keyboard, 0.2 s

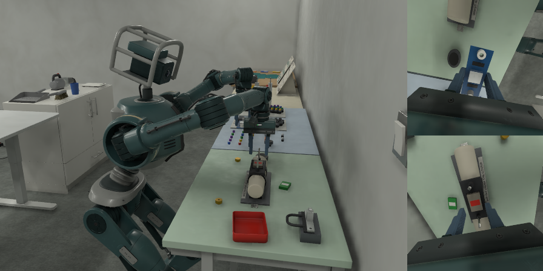R 200 452 1245, 0 100 -1, -98 1 19, 45. L 168 415 1497, 0 100 0, -98 0 19, 43. Base. Camera 598, 0 30 95, 100 0 0

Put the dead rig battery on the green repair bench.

R> f26 L> x3
